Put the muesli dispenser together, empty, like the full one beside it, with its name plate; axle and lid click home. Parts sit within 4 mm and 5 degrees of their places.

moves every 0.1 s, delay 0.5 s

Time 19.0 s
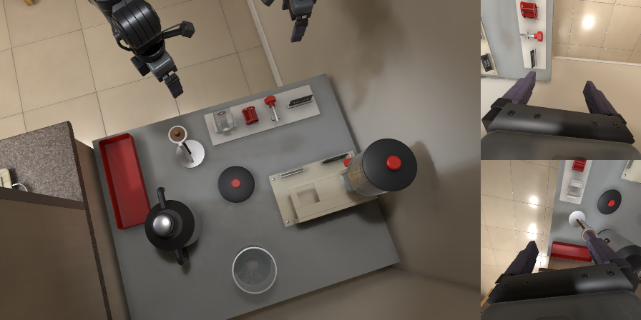C578 R456687337501600500563499422094e392651399 L537703387500600500479500598094e486656461

hold
B502500496
B507499487
B513497474
B519496461
B524495450
B529494441
B533493434
B535492429
B536492427
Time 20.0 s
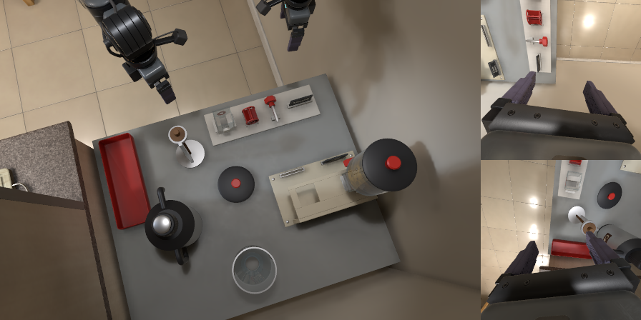C578 R450687331501600500558499419094e390651397 L534703377500600500485500599094e487656456

B536492427
B535492428
B533492433
B529493440
B525494449
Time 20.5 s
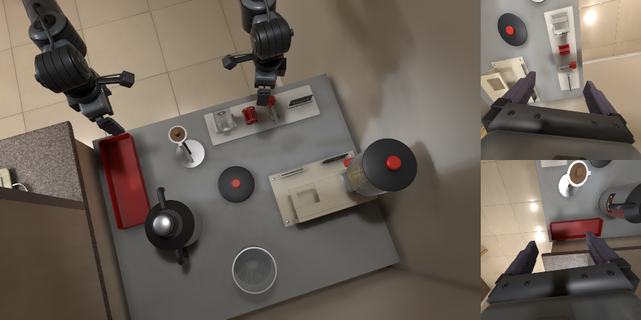C578 R421687312502600499537499407094e380651391 L514703335500600500509500600094e487656425

B520496460
B514498472
B507499484
hold
hold
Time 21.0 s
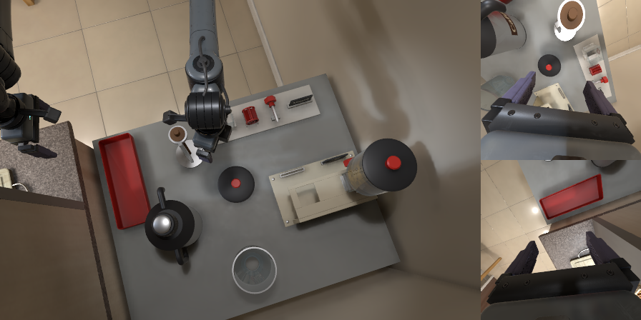C578 R386687299501600499512499401094e366651386 L482703299500600500534500594094e479656391

hold
hold
hold
hold
hold
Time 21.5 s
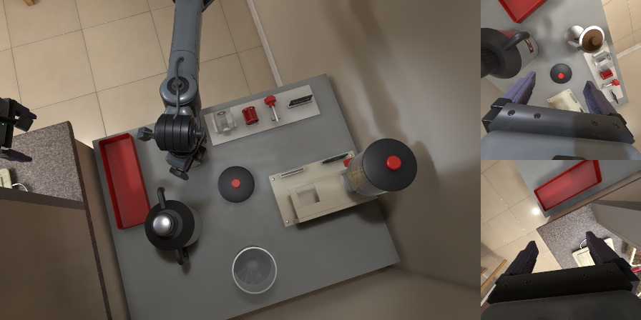C578 R376687298501600499504499400094e361651385 L472703290500600500541500591094e474656380

R500505500e500505500 L500505500e500505500
R500512500e500512500 L500512500e500512500
R500519501e500518500 L500519501e500518500
R500522500e500520500 L500522500e500520500
R500520500e500520500 L500520500e500520500
R500514500e500517499 L500514500e500517500
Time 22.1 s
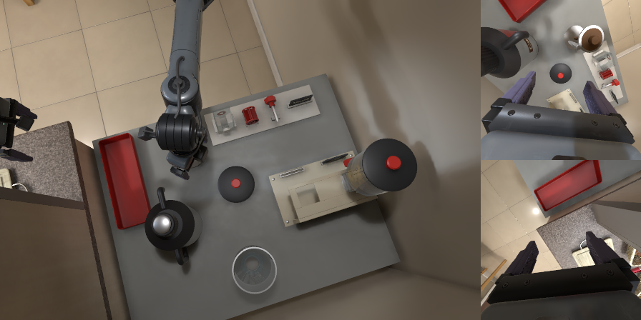C578 R376687298501600499504499400094e361651385 L472703290499600500541500591094e474656380

hold
hold
hold
hold
hold
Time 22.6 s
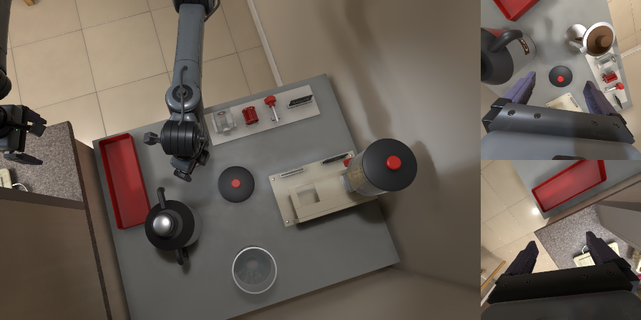C578 R376697298501600499504499400094e361660386 L472714290499600500541500591094e474665380

L512504510497503499500
L524509522494507497500
L531514532492509496500
L533515534491511496500
L531516536490512495500
L528517536490512494500
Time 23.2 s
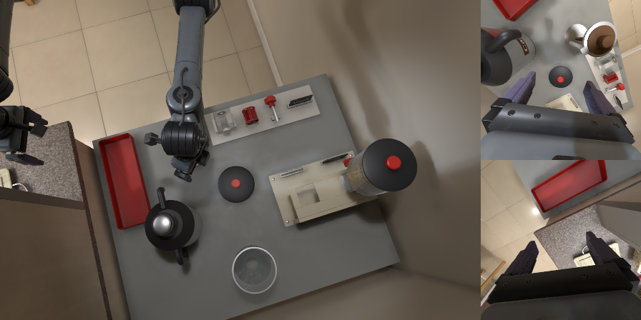C578 R376698298501600499504499400094e361662385 L472714290499600500541500591094e474667380

L525518536490512493500
L520518533489513492500e532472548
L514518531490513492500
L509518529490513492500
L502518527490512491500
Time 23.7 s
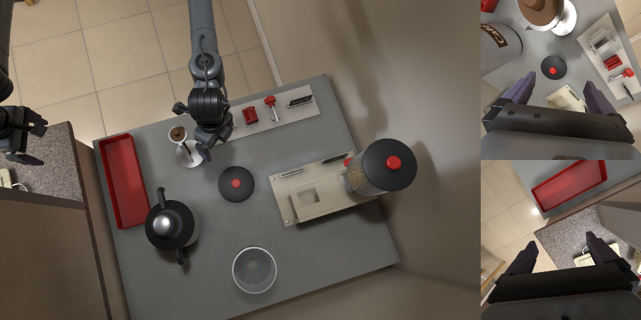C578 R376698298501600499504499400094e361662385 L488721306505599484557510582094e475662405

L498518526490512491500
L494517524490512491500
L490517522490512490500
L484517520491512489500
L481516518491511489500
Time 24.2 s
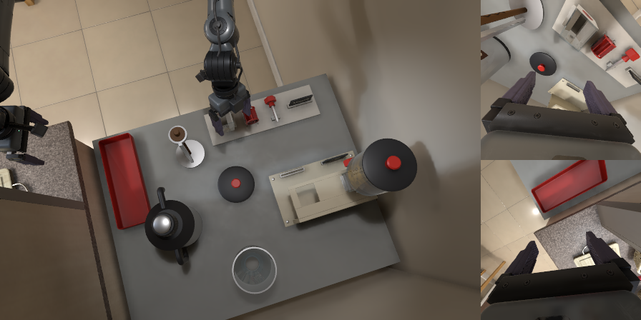C578 R377698298501600499504499400094e361662385 L497731324513592464577514562094e489647429

L480514515492509491500
L482512511494508493500
L490507505497505496500
L497502501499501498500
hold
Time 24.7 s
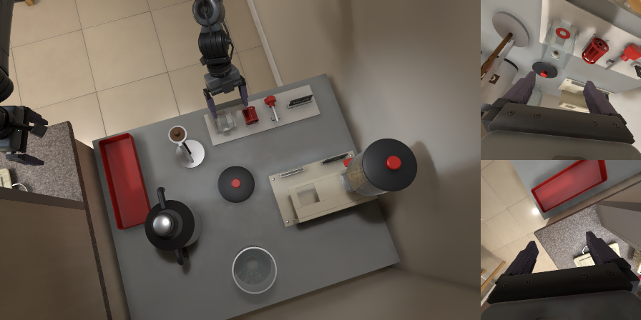C578 R376698298501600499504499400094e361662385 L493741338518581444591507541094e489639437

hold
L503513493
L505526485
L505529481500500501500
L505528483
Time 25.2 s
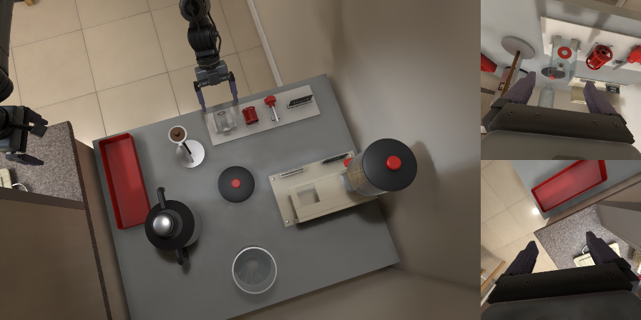C578 R376698298501600499504499400094e361662385 L486746343520573435596500530094e485640438

L505524486
L504519488
L501511494
L500504498
hold
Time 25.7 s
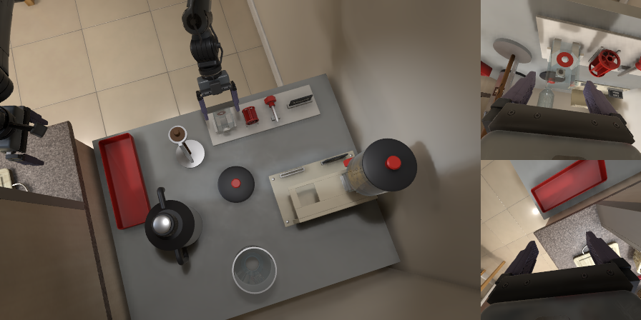C578 R376698298501600499504499400094e361662386 L487755337520573435595500530094e485646431

hold
L501499501500499500460
L500500501500499500460
L500500500500500500460
hold
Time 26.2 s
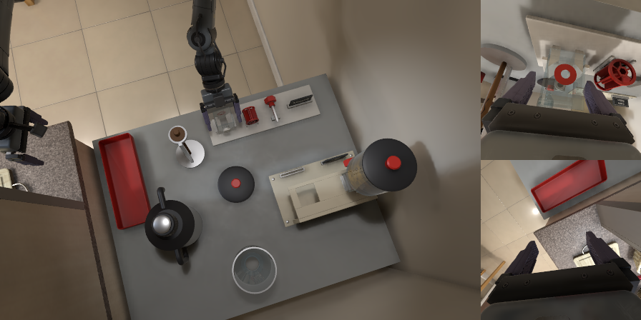C578 R376698298501600499504499400094e361662385 L489763332520573435595500530094e485652423

L500500500500500500460
L500500500500500500460
L499500500500500500490
L500500500500500500490
L500498500500500500490
L501489499
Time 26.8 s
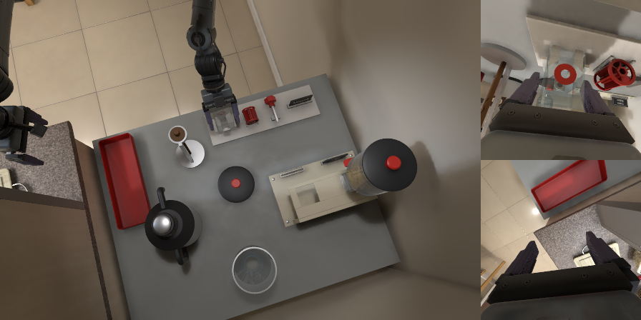C578 R376698298501600499504499400094e361662385 L489763332520573435595500530073e484652423

L504480496
L515476486
L526476474
L532476468
L532477467
L533478467
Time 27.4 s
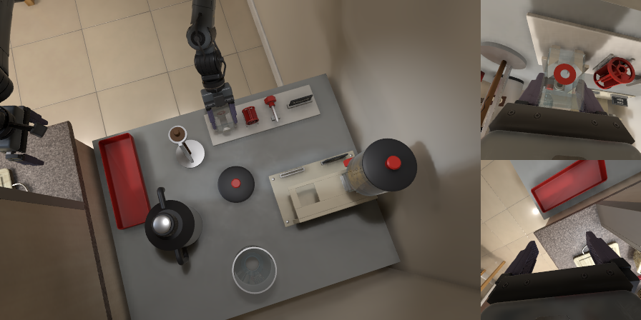C578 R376698298501600499504499400094e361662385 L489761332521573435595500530062e485652424

L534479466
L534480466
L534481466
L535482466e526502478
L535484465
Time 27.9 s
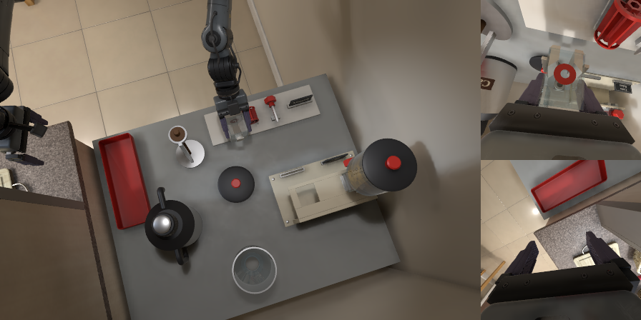C578 R376698298501600499504499400094e361662385 L502748319521573435595500530062e494650424

L536485465
L535486466
L536488466
L537489465
L537490464
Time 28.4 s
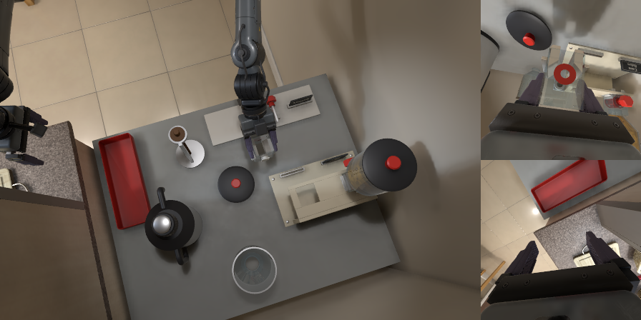C578 R376698298501600499504499400094e361662386 L521738300521573435595500530062e507651414

L535493466
L527502474
R500500500 L518510483
L508509493
L502503498
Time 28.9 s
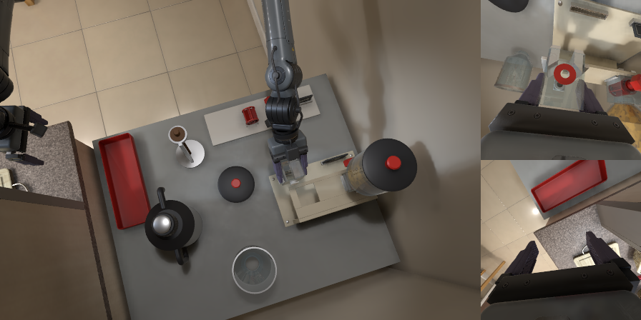C578 R376698298501600499504499400094e361662385 L541731281520573435595500530062e518652398

hold
L500500500
hold
L500501500
L500503499
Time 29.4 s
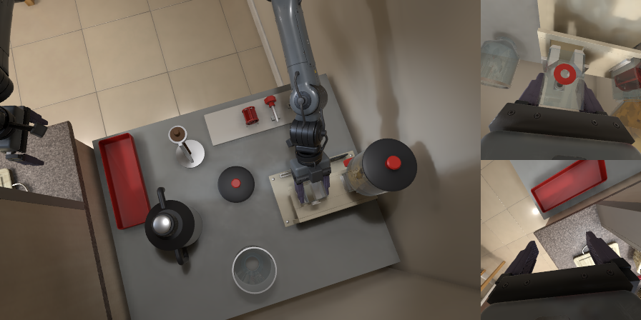C578 R376698298501600499504499400094e361662385 L554732269520573435595500530062e523653383

L499507499
L500510500
L500512500
L500512500
L499512501
L499509501
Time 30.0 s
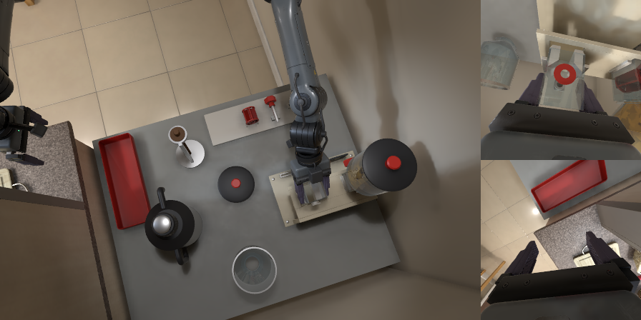C578 R376698298501600499504499400094e361662385 L554733268520573435595500530062e522653382

L500505501
hold
hold
L500501501500499500532
hold
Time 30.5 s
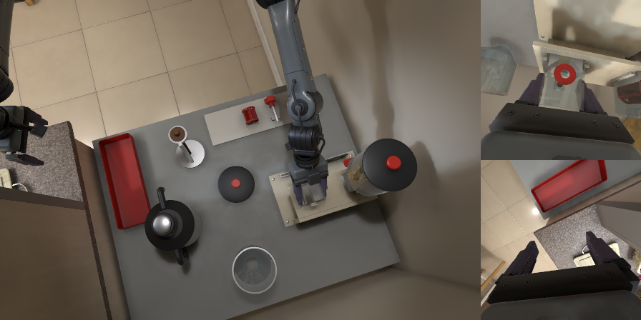C578 R376698298501600499504499400094e361662385 L554739268521573435595500530062e521654379

hold
hold
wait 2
L498495505
L496486514
L494481525
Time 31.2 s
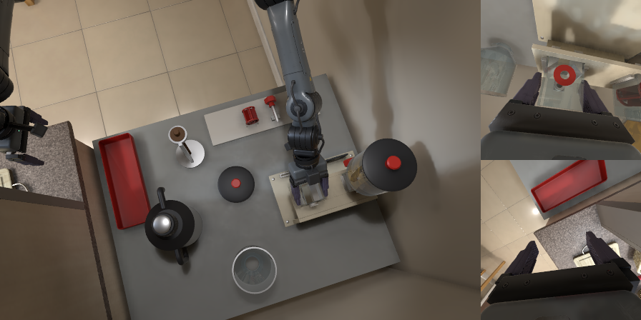C578 R376698298501600499504499400094e361662385 L554740269521573435595500531080e520654379

L493482533
L492492539e501489539
L493506543e498490536
L495516546501501500500e493493532
L496519547e491494530
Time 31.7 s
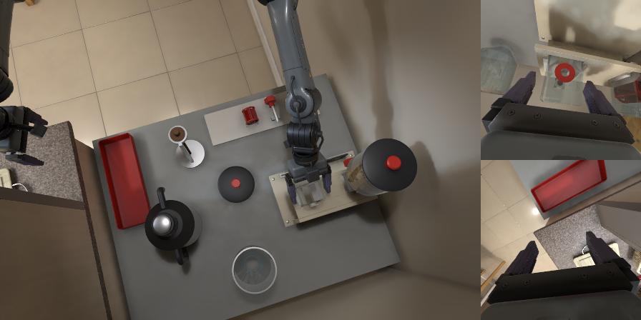C578 R376698298501600499504499400094e361662385 L553737271521573435595500531094e521654383

L498518547e490493528
L499519547e490492526
L500518548e491492524
L500517548e492492523
L502516548
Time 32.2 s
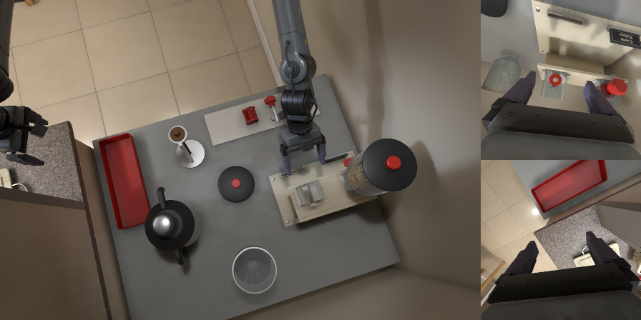C578 R376698298501600499504499400094e361662385 L549736293521574436595500531094e520649404

L502516548
L503515548
L503515548
L504514549501500500500
L505513548
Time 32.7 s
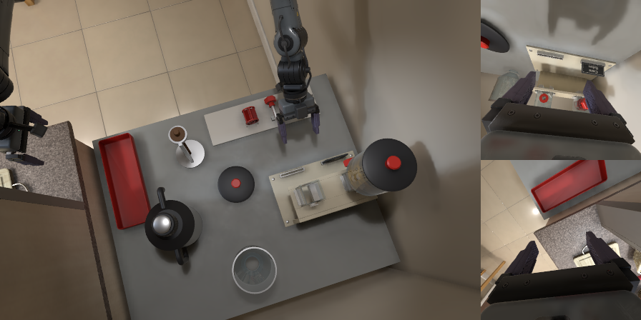C578 R376698298501600499504499400094e361662385 L549746319521574436595500530094e514645418

L505512545
L504511538
L503507525
L501503510
hold
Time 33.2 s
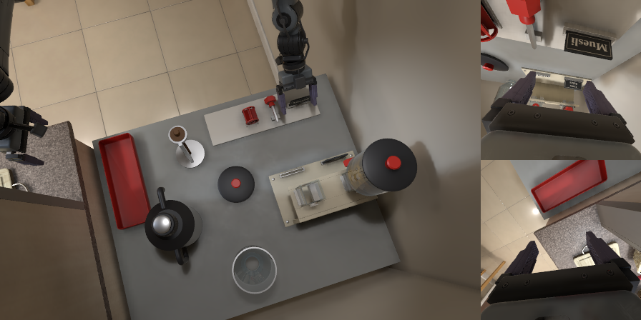C578 R376698298501600499504499400094e361662385 L550754346521574436595500530094e510640427

L500500499
hold
L502503497
L504510491
L505514486
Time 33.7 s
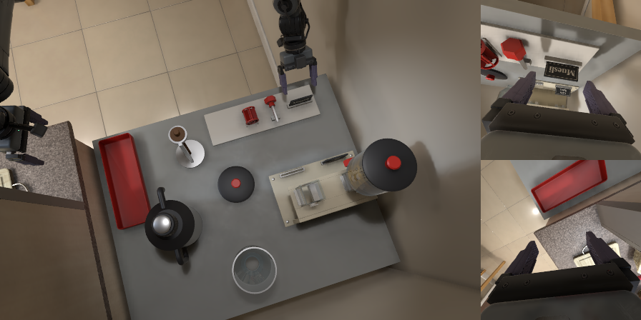C578 R376698298501600499504499400094e361662385 L552758363521574436595500530094e509639430

L505516485500499500500
L505516486
L504514487
L504510491
L502505497
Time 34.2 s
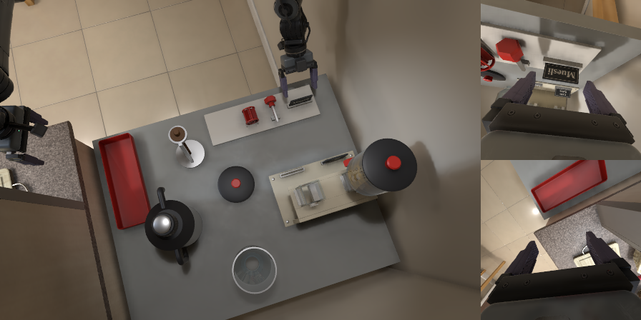C578 R376698298501600499504499400094e361662385 L553761361521574436595500530094e509641427

hold
hold
hold
L500500500500500500460
L500500500500500500460
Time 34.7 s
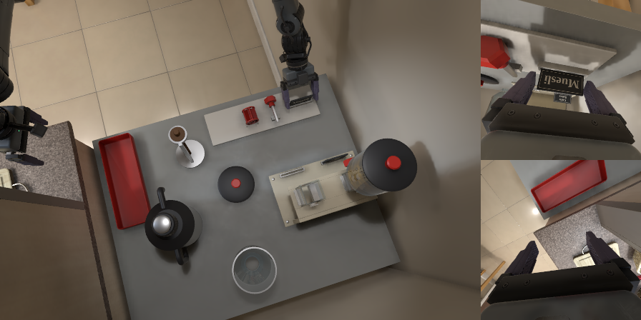C578 R376698298501600499504499400094e361662385 L556768354521574436595500531094e511648417

L500500500500500500460
hold
L500500500500500500460
L500500500500500500490
L500492500500500500490
L500479499500500500490
L499477488
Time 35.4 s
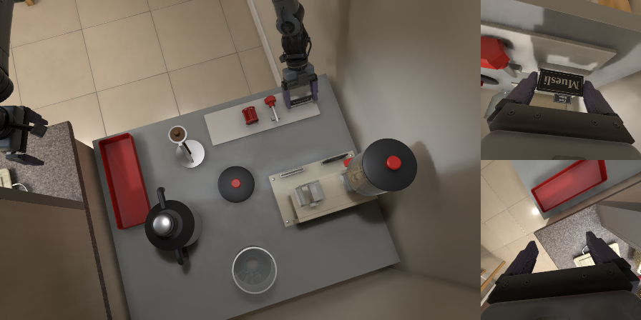C578 R376698298501600499504499400094e361662385 L556768354521574436595500531081e511648417

L496487468
L493497452
L492502447
L493504449
L493503449
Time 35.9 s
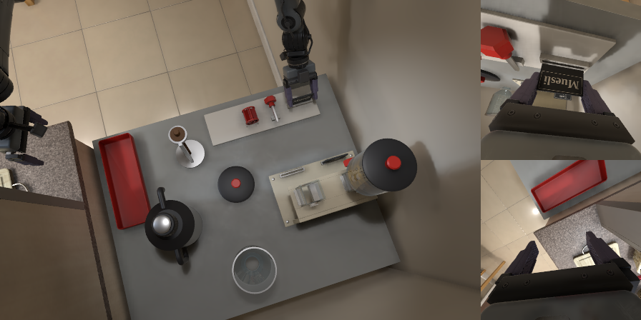C578 R376698298501600499504499400094e361662385 L556763354521574437595499531079e511645421

L493502448
L493501448
L492500448
L492498449500501500500
L493500454
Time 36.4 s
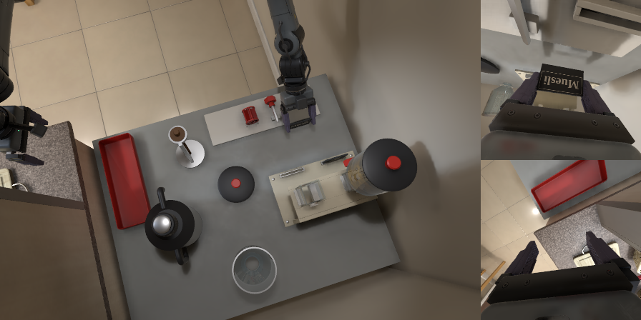C578 R376698298501600499504499400094e361662385 L552762328521574436595500531079e512650413

L495504464
L496505478
L499502491
hold
hold
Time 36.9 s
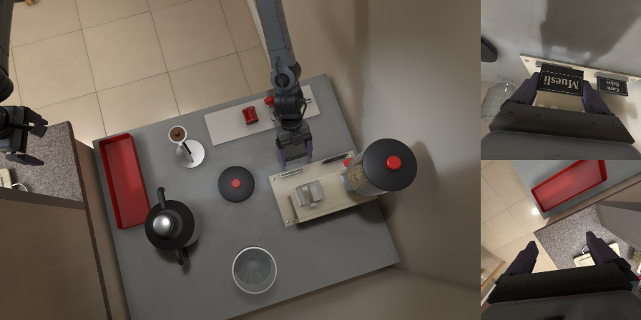C578 R376698298501600499504499400094e361662385 L548762299521574436595500530079e512657395

hold
L500501500
L500503501500499501500
L500504500
L500506500
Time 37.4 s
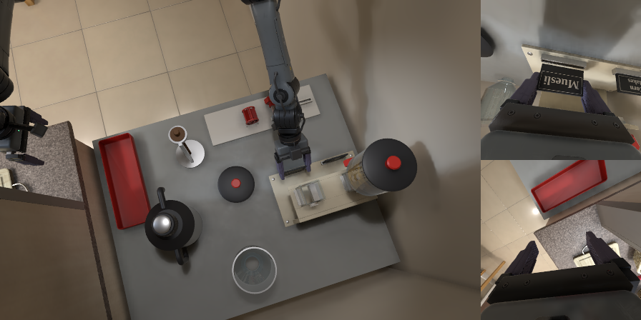C578 R376698298501600499504499400094e361662385 L547764291521574436595500530079e511659385

L500507500
L500507501
L500505500
L500504500
hold
hold
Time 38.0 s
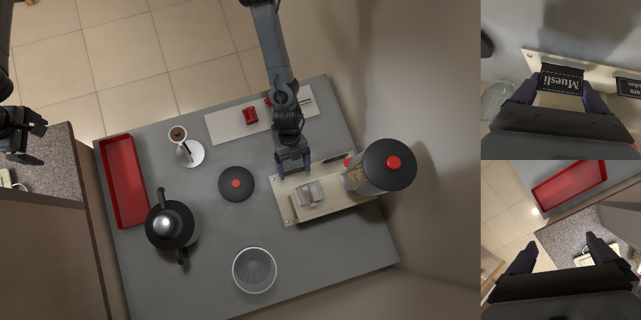C578 R376698298501600499504499400094e361662385 L547766291520574436595501531079e511659383

L500500500
hold
L500500500500500500515
hold
hold
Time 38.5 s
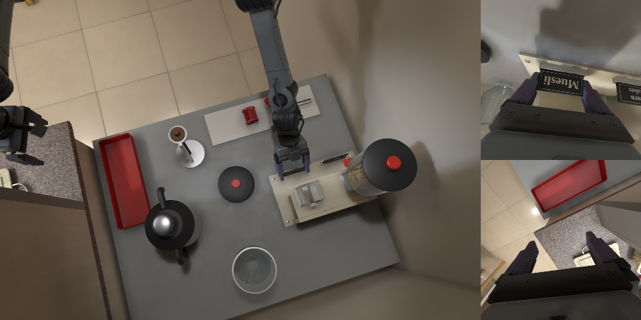C578 R376698298501600499504499400094e361662385 L547768291520574436595501531079e510660381

hold
L499499502
L497490509
L494481518
L490479527503500500500
L484481531505500501500e504487542
L476488535507501503500
L470494540510501504500
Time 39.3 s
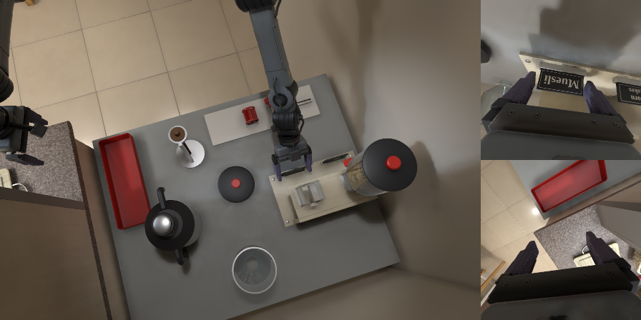C578 R376698298501600499504499400094e361662385 L547768291520574436595501531094e510660381

L469496541511500503500
L469496541511500503500
L469495541510500504500
L469494542510500503500
L469494542510500503500
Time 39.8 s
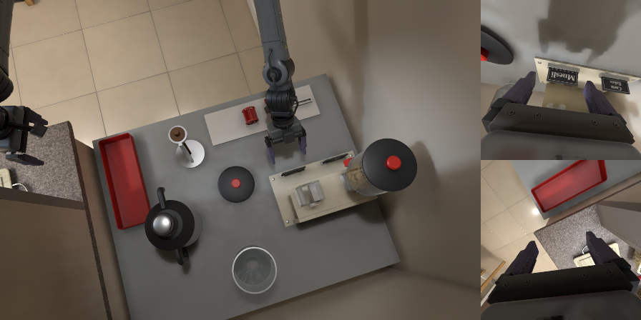C578 R376698298501600499504499400094e361662385 L539758306519579442595500531094e511654403

L470494540509500503500
L474495535507501503500
L480496528506501502500
L489498515
hold
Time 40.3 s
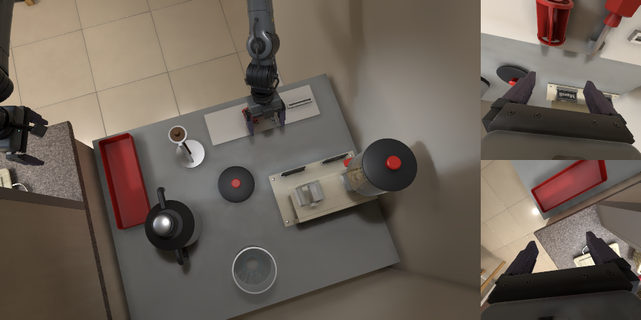C578 R376698298501600499504499400094e361662385 L522755329513590459595500531094e507647420

L500500499
hold
hold
hold
L501504499500500500460
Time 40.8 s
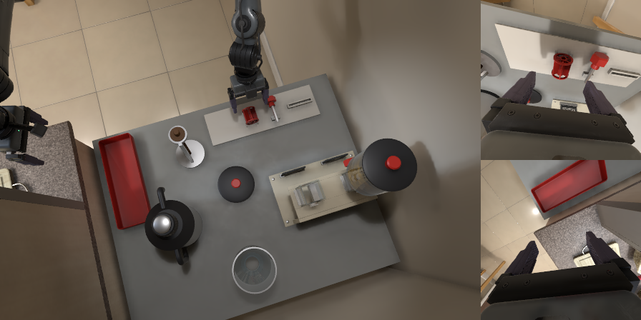C578 R376698298501600499504499400094e361662385 L509753346510595471595500530094e503641430

L501508497500500500460
L501511496500500500460
L502512497
L502512496500500500460
L501512496500500500460
L501512496500500500460
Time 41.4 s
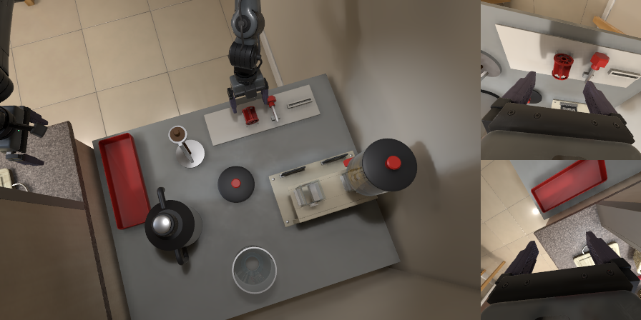C578 R376698298501600499504499400094e361662385 L510754345509595471595500530094e503642430

L501511497
L501509498
L500508498
L500505499
hold
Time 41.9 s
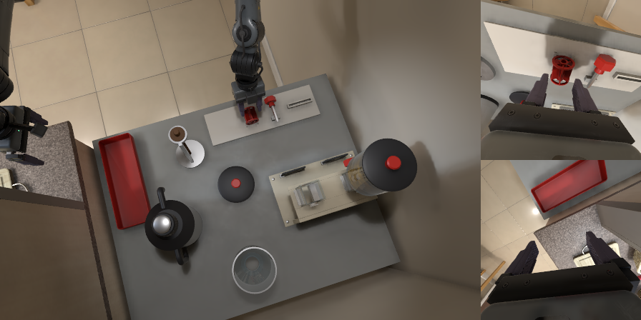C578 R376698298501600499504499400094e361662385 L510760343509595470595500530041e503646425

hold
L500500500500500500485
hold
hold
hold
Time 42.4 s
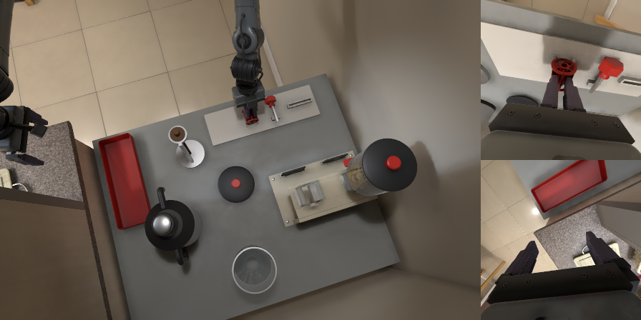C578 R376698298501600499504499400094e361662385 L511765342509595470595500530016e502648422

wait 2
L500498500
L501486499
L503472496
L509464487
L515463477
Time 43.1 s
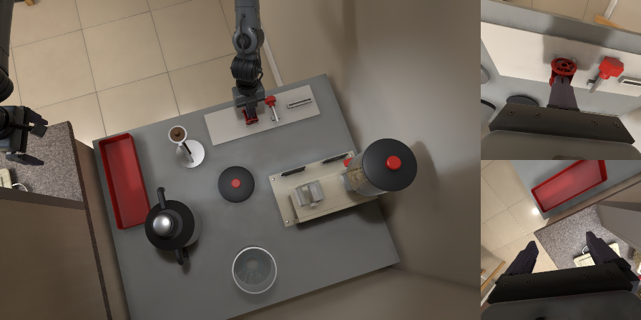C578 R376698298501600499504499400094e361662385 L511765342509595470595500530002e502648422

L520464470
L521465468
L521467466
L522469465e517507476
L522470463e517508471
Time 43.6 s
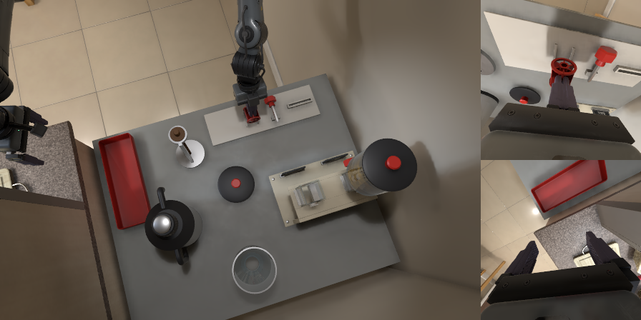C578 R376698298501600499504499400094e361662385 L512754339509595470595500530002e504645425

L523472463e515510467
L523475462e515510463
L523476461e516508459
L524478460e517505456
L524480459e517502454
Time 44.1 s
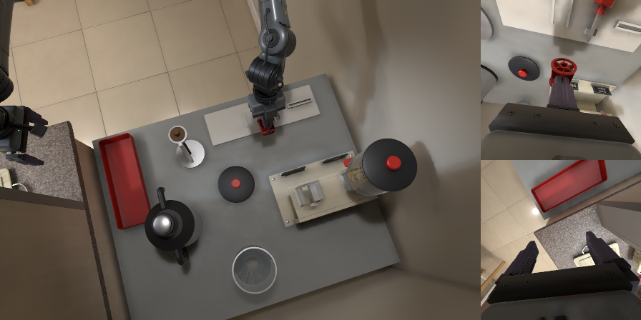C578 R376698298501600499504499400094e361662385 L524735322509595470595500530002e512646418

L524482458
L524485457
L524488456
L523491457500499500500
L518500466
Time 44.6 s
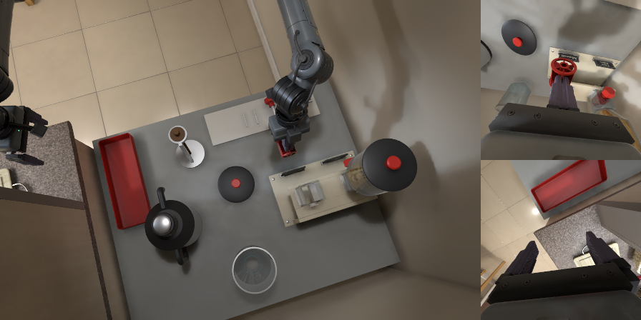C578 R376698298501600499504499400094e361662385 L537721300509595470595500530002e521651397

L512508478500500500500
L505508490
hold
L500501501
hold
